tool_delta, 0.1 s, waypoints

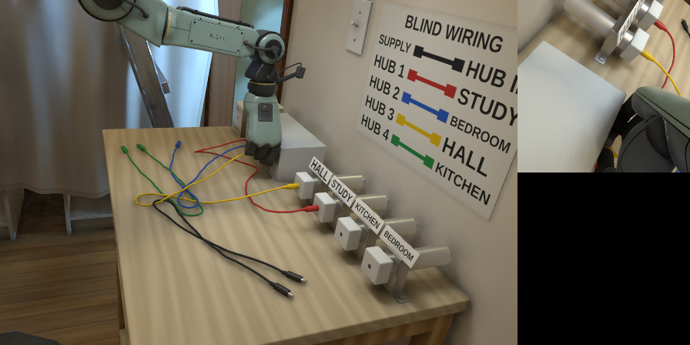R 48 432 996, -13 86 50, 21 52 -83, 0, tips 21 45 127, 25 68 130, 8 54 75, -14 51 67. Base. Camera 1315, 5 44 90, 99 -11 0

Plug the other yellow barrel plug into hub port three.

R502500500500501499500t504518490i504481488m500499501r500499500 B500500500
